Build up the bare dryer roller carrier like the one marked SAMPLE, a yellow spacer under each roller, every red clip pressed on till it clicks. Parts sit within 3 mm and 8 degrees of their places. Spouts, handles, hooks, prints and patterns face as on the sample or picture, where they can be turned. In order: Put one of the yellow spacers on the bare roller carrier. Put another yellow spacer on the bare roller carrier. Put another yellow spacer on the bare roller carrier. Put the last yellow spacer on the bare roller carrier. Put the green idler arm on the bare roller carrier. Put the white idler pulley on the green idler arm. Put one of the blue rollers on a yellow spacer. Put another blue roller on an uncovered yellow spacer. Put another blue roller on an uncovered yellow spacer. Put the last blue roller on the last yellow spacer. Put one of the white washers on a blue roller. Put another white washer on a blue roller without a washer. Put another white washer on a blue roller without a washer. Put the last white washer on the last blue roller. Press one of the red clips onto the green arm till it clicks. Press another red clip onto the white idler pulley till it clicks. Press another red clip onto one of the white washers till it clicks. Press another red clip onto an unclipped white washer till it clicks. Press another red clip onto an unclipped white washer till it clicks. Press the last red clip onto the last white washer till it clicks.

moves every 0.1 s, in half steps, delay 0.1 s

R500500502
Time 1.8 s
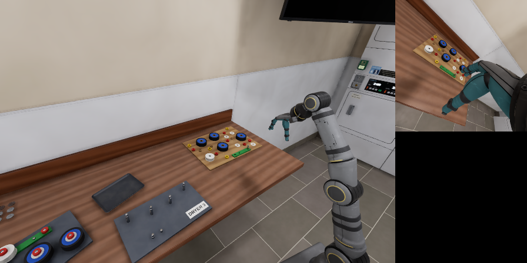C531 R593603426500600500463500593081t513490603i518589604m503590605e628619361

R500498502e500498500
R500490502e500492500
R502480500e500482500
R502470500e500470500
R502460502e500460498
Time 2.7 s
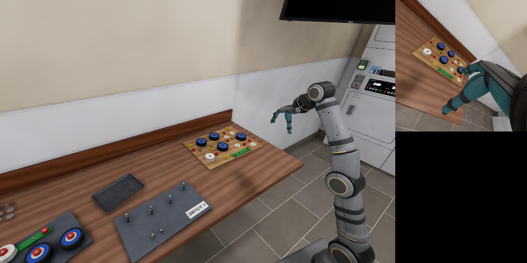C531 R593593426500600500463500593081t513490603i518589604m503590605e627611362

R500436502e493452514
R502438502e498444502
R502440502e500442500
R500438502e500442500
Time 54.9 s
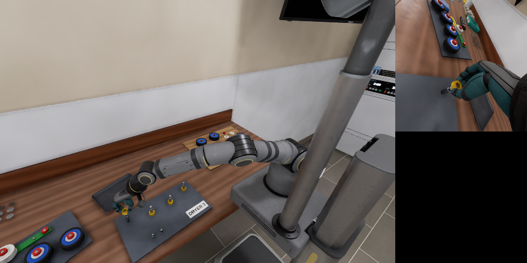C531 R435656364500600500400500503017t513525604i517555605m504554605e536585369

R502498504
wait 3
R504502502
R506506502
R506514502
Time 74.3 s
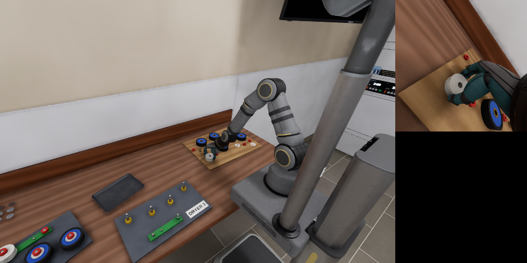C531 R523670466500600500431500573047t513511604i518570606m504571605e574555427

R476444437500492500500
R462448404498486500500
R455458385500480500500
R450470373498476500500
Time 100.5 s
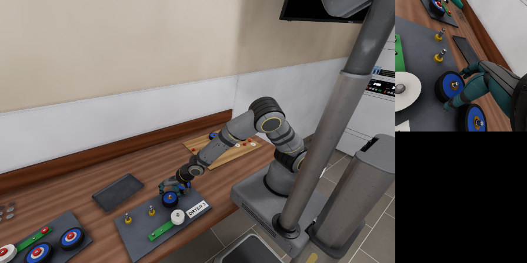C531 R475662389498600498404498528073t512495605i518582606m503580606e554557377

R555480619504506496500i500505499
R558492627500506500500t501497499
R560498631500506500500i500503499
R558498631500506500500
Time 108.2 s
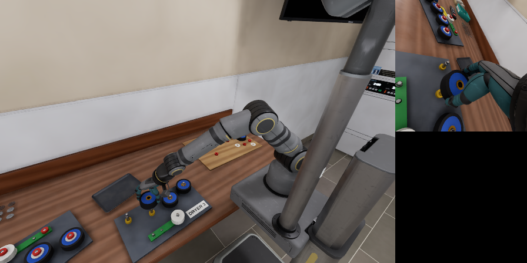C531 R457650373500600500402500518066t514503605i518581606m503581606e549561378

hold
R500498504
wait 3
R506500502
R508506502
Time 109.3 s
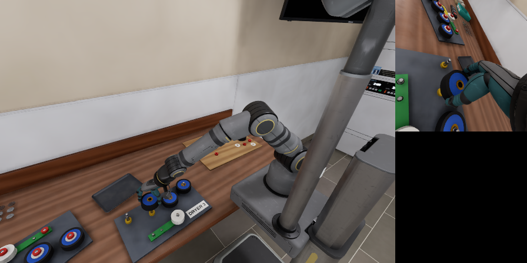C531 R458653373500600500402500518066t513503605i518581606m503581606e549561377

R502530502
R502530502
R500532502
R500538502t499516499
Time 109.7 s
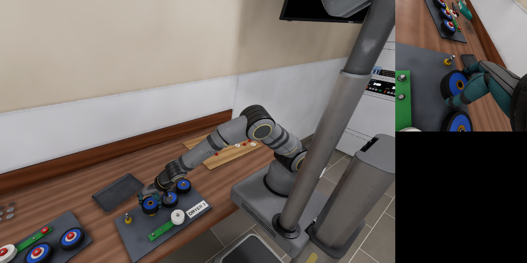C531 R458659373500600500402500518066t513503605i518581606m503581606e547564375

R500538502
R502542502
R500524504
hold
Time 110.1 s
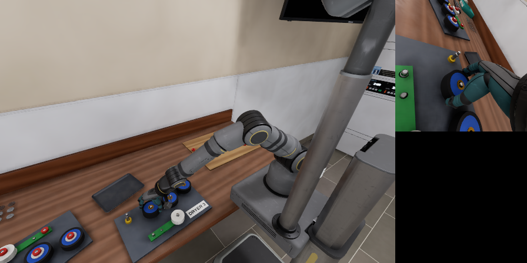C531 R458665373500600500402500518066t513503605i518581606m503581606e545567374

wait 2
Rt500512500i499493501m500497500
R500494504t500504500i500498500m500499500
R502478506t500499500i500501500m500501500
R507462512500502500500t500499500i500501500m500502500
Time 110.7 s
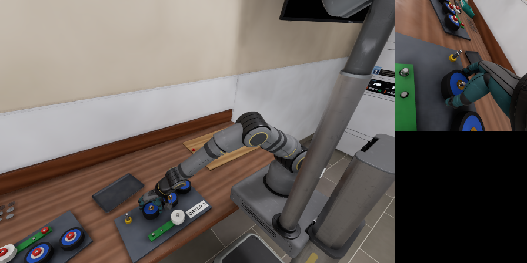C531 R458666373500600500402500518066t513502605i518581606m503581606e544568373

R524446531500504500500t499499500i500502500m500502500
R543446553500506500500t500498500i500502500m500503500
R567458578500510500500t500492500i500504499m500506500
R582474595500514500500t500490499i499504499m500506500
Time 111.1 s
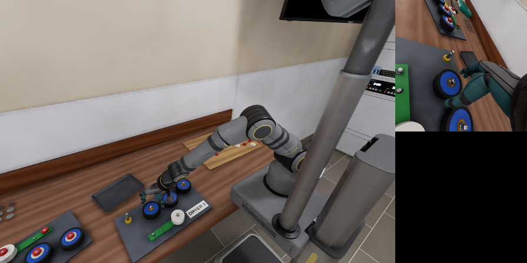C531 R461659377500600500402500519071t513500605i519584606m503583606e548562376

R591490605500516498500i499503499
R593496609500518498500
R593500611500520498500t500498499i500502499
R593500611500522500500
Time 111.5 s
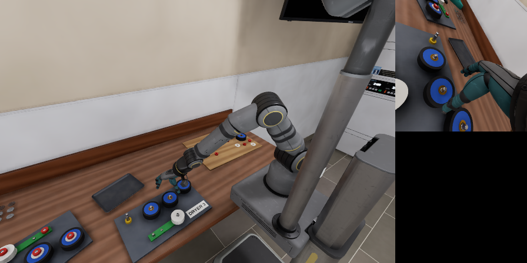C531 R474656393500600500404500528081t513491604i518588605m503589606e556554380

R591502611500524500500
R591502611500524500500i500503499
R593502611500526498500
R593500611500526498500
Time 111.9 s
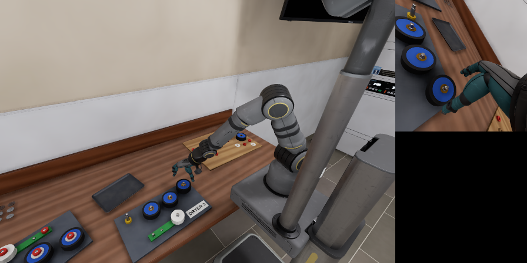C531 R489656412499600500408499540081t513490603i518586605m503589606e562550384

R593500609500526500500
R593500609500526500500
R593500611500528500500
R591502611500528498500
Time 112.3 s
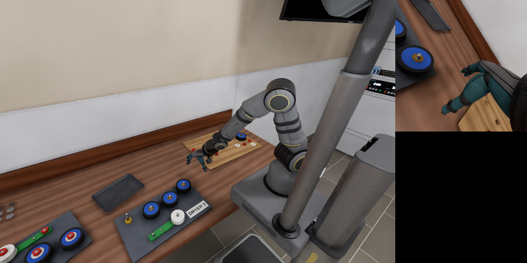C531 R505656430499600500415500553081t513489603i518589604m503589606e567547390

R591502611500530498500e512496539
R591502611500528500500e510500539
R591500611500528500500
R593500611500528500500
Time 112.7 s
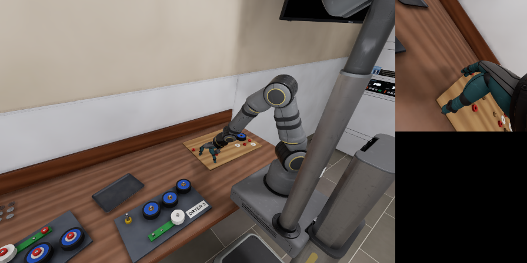C531 R520657449500600500425500567081t513489603i518589604m503589606e569546398

R593500611500528498500
R593500611500528498500
R591500611502528500500
R591500611502528500500
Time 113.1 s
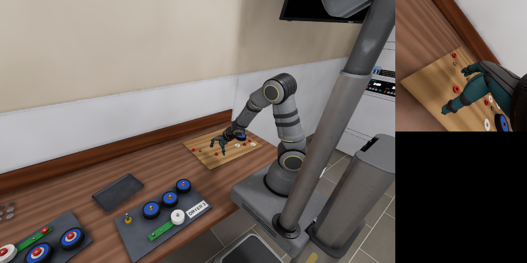C531 R535657467500600499437501578081t513489603i518589604m503589606e571547406

R593500611502526500500e501518556
R593500611500526500500e502522558
R593500611500524500500
R591500611500522500500
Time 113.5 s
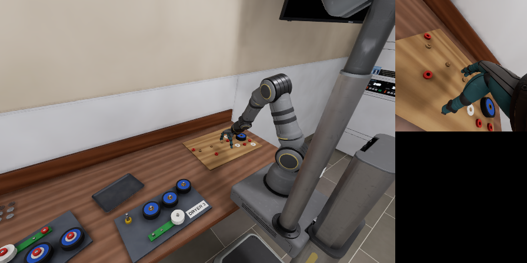C531 R550657486500600500450500587081t513489603i518589604m503589606e572549416

R591500609500520498500
R593500609500520498500
R591502607502518500500
R586508603502516500500
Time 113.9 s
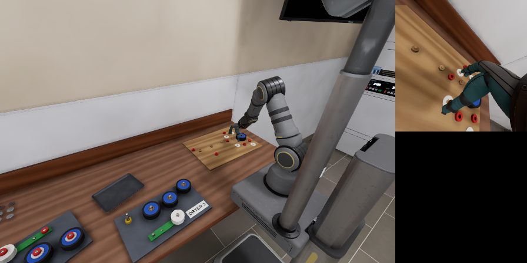C531 R566657505500600499461501592081t513489603i518589604m503589606e573555427

R574520590502514500500
R561530572
R539538548500506500500
R522538527
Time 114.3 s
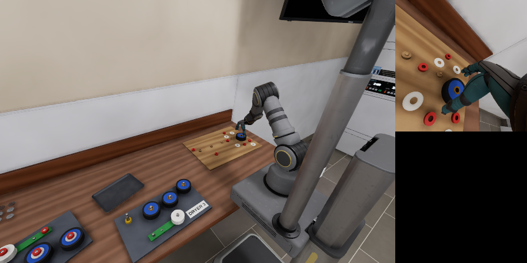C531 R579660521500600500469500595081t513489603i518589604m503589606e574564438

R509526511
R502512504502502500500
R500504502
hold
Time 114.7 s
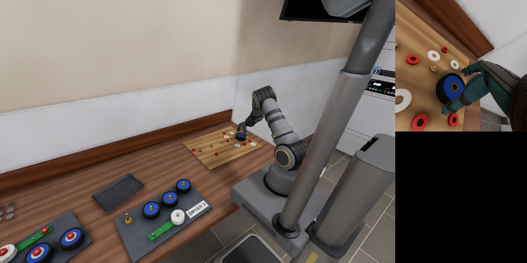C531 R582665524500600499470500595081t513489603i518589604m503589606e575569442

R500500500
hold
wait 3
R500500500t499502501i500499501
R500510500t499511502i500494501m500494500
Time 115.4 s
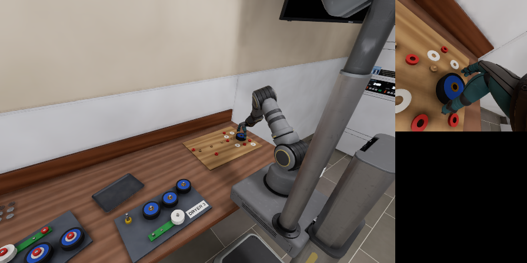C531 R582665524500600500471500596081t513489603i518589604m503589606e575569442

R500520502t499510502i500489501m500489500
R500524502t500507501i500494501m500489500
R500522502t500503500i500496500m500496500
R502514500t500499500i500501500m500501500
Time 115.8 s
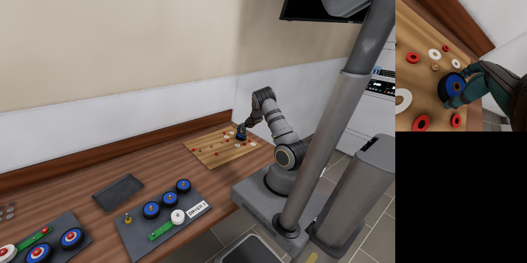C531 R581668524500600500471500596069t512498605i518580606m503580606e575570443

Rt500506501i500496500m500499500
Rt500513502i500492501m500496500
R500498500t501517501i500488501m500494500
R498486498
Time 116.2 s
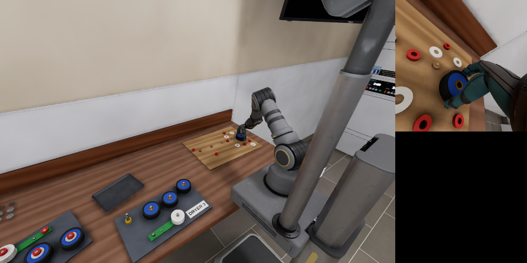C531 R582670524500600500471500596067t512500605i518579606m503579606e575571444

R492470493500498500500
R474454474500496500500
R453446451500494500500
R429454424500492500500
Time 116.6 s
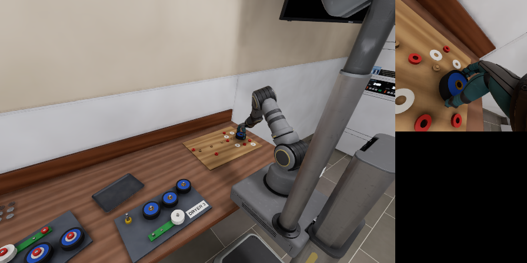C531 R580666523500600500470500595065t513501605i518579606m503579606e575568441

R414466407500488500500
R406478398500486500500e484444427
R403484396498484500500
R401488394498482500500
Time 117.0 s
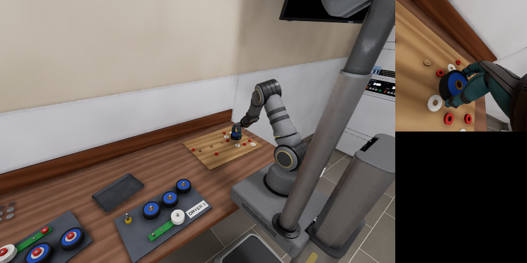C531 R567659509500600501464499593065t513501605i518579606m503579606e573557430

R401490394498482500500
R401490394500480500500
R401490394500480500500
R403490394498478500500
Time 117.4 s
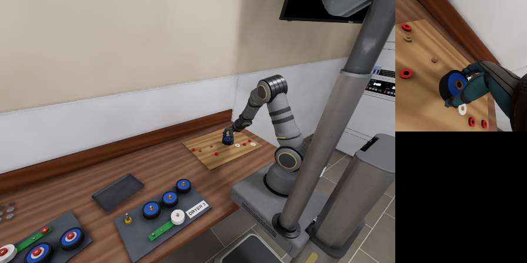C531 R551657491500600501455500589065t513501605i518579606m503579606e571551418

R403488394498478500500
R403488396498478500500
R401488396500476500500
R401490396500476500500
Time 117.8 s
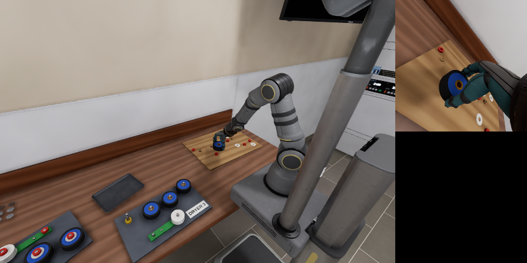C531 R535655473500600500444500583065t513501605i518579606m503579606e570547407

R401490394498474500500
R401488394498476500500
R401488394498474502500
R403488394500474502500
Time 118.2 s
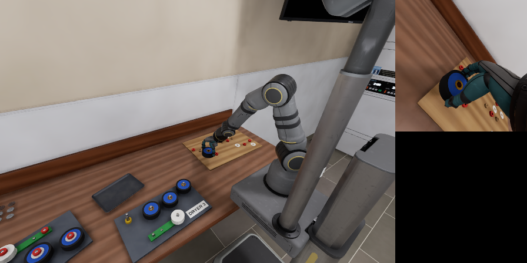C531 R518653455501600500433500574065t513501605i518579606m503579606e569546398

R403488396500474502500
R403486396500476500500
R401486396500476500500
R401486396498476500500
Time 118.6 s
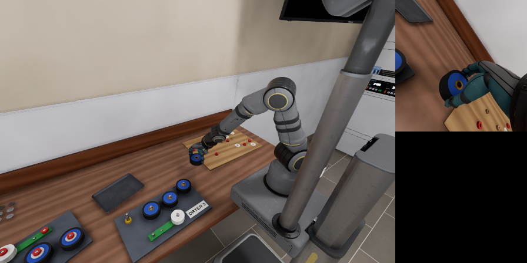C531 R502651437500600500423500563065t513501605i518579606m503579606e566547390

R401486396498476500500
R404488398498476500500e475516491
R403488396500476502500e469520492
R403488396500476502500e465522492
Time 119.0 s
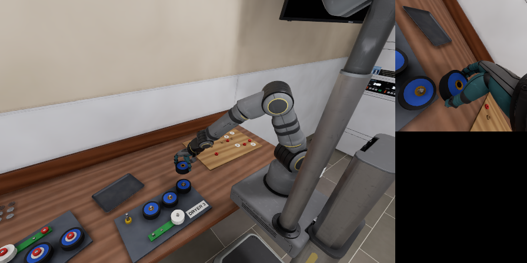C531 R485649419501600500415501552065t513501605i518579606m503579606e562549387

R401486396500478502500
R402486398500478502500
R404486398500480502500
R404486398498480500500
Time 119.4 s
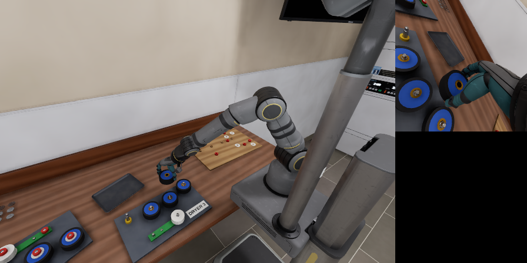C531 R468648401500600501409500540065t513501605i518579606m503579606e556553385

R403486396498482500500
R404486398498484500500t500514500m501495499
R406488398500484502500
R412494405500486502500
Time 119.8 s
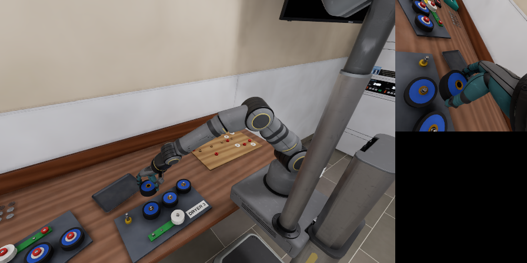C531 R452646383501600500405501530065t513501605i518579606m503579606e547562383

R423502417500488502500
R440512438
R457520457498494502500
R474522476
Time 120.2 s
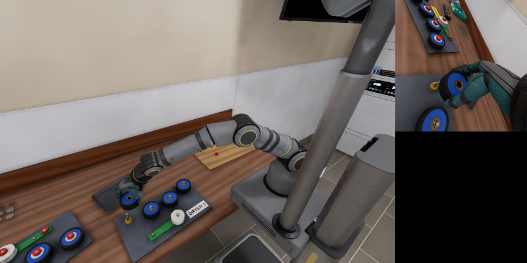C531 R439646368501600501403501524065t513501605i518579606m504578605e538575379

R487522489
R496514496
R500506498500500502500
hold
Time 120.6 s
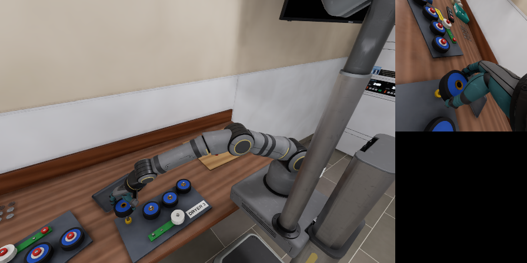C531 R435650364500600500402501522065t512501605i518579606m504578605e535581378

hold
hold
R502500504
R504506504
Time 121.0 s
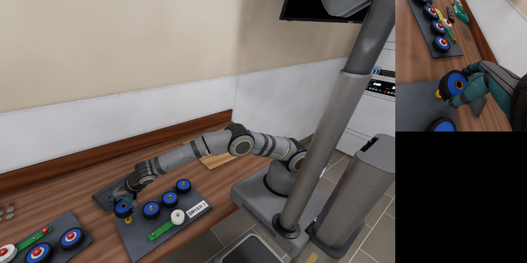C531 R435650364500600500402500522065t512501605i518579606m504578605e535581377

R504516504
R504526502
R502530502
R502532502
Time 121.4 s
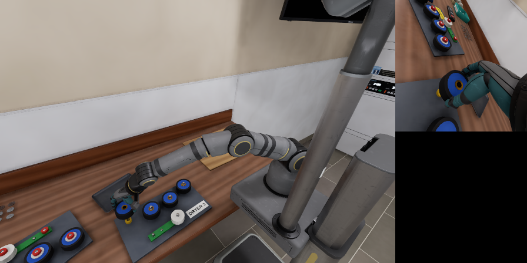C531 R436653364500600500402500522065t512501605i518579606m504578605e535581377

R502528502
R502528502
R502534502
R500538502t502514501i498489501m500496501
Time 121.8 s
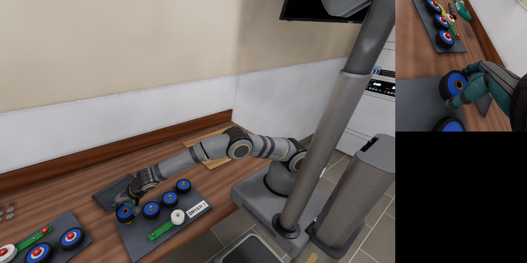C531 R436659364500600500403500522065t512501605i518579606m504578605e534584377

R500538500
R502534500
R502520502
R502510502
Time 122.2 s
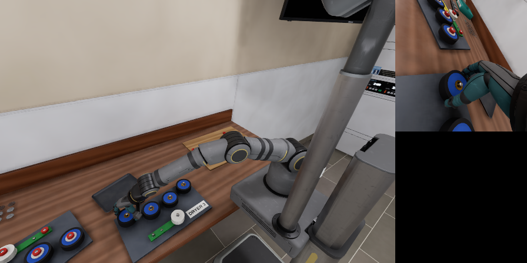C531 R436665364500600500403500522066t514500605i517579606m503578606e533588376

hold
Rt499514500i500490500
hold
hold
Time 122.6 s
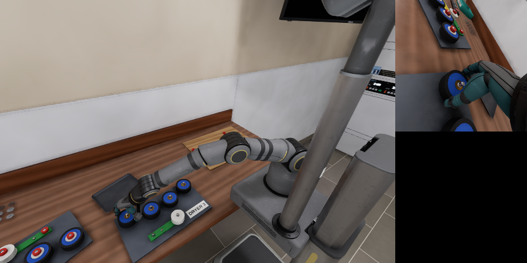C531 R436666364500600500403500522065t513500605i517578606m503578606e533588376

Rt500507501i500495501m500498500
R500494502t501500500i499500500m500499500
R500478502t501499500i500501500m500501500
R500458502t501499500i500502500m500502500
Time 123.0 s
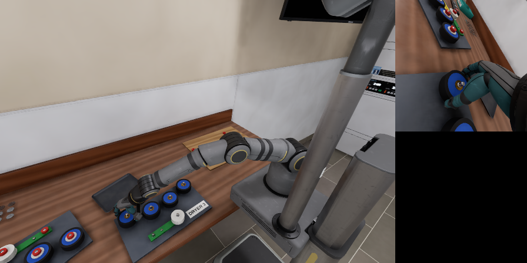C531 R436666364500600500403500522067t513499605i517579606m503579606e533588376

R502438502t500498501i500502501m500503500
R502430502t500498500i500503500m500503500
R502446502t500493499i500506499m500509500
Rt500494498i500506498
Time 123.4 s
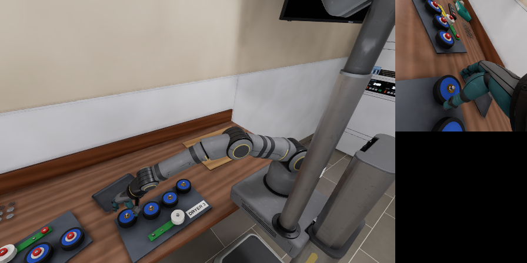C531 R436656364500600500402500522073t513496605i517583606m503582606e534584377

Rm500506499
Rt499497499
Ri500503499
hold
hold
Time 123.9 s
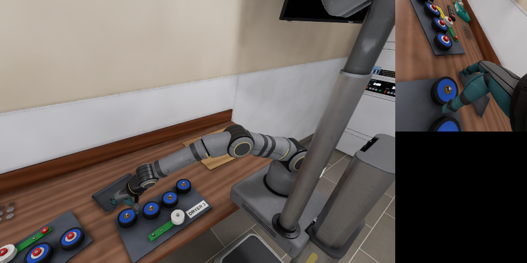C531 R436654364500600500402500522081t513490603i517585605m503589605e535582377

Ri499502499m500490501
Ri497501499m500464490
Ri496501499m501451470
Rm502462462
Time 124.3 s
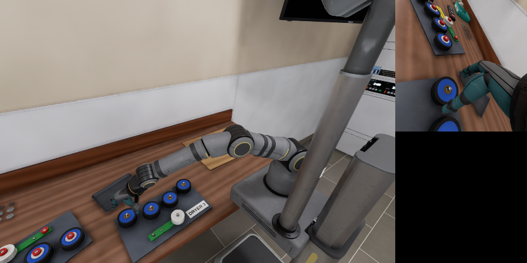C531 R436654364500600500402500522079t513490603i516587605m503576605e535582377

Rm502481470
Rm501495486
Rm500498494
Rm500499495
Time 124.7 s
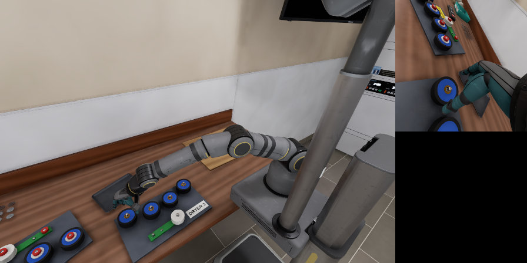C531 R436654364500600500402500522059t513490603i513585605m505537567e535582377

R502498502t500505501i499498500m500500496
R511494511t500510499i499493497
R524490525500502500500t500513494i500489490
R545490547500506500500t500514488i500491489
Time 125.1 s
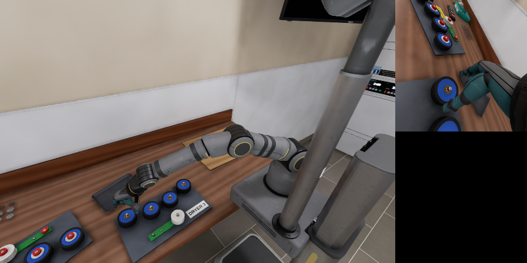C531 R436654364500600500402500522052t513494604i512582606m505537562e535581377

R566492568500508500500t500510490i500494491
R583498585500510500500t500504499i500497500
R594504594500512500500t500500497i500498496
R600508598500514498500t500501498i500500499
